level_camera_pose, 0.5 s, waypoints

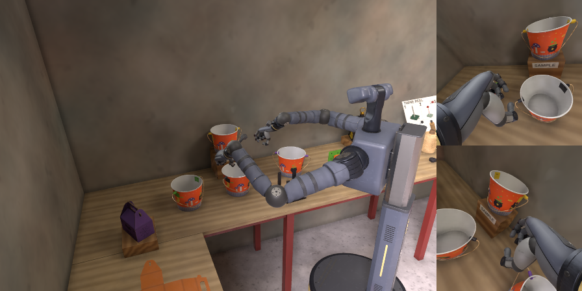R 196 820 1696, -23 97 -7, -65 -10 75, 15, tips 17 26 106, 18 68 107, 6 43 74, -10 41 66, -22 39 59. L -9 820 1477, 16 93 34, 76 11 -64, 15, tips 17 -26 106, 17 -68 107, 7 -43 74, -10 -40 66, -21 -39 59. Base. Camera 1063, -3 43 90, 100 7 0
R549705674477597493435490575015t500500500i500500500m500500500r500500500l500500500 L498705619516593534576511436015t500500500i500500500m500500500r500500500l500500500 B500500500

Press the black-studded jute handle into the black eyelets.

R564696679478597492432490573015m500500499r500500499l501500500 L506696614514594532576510435015t500501501m500500499
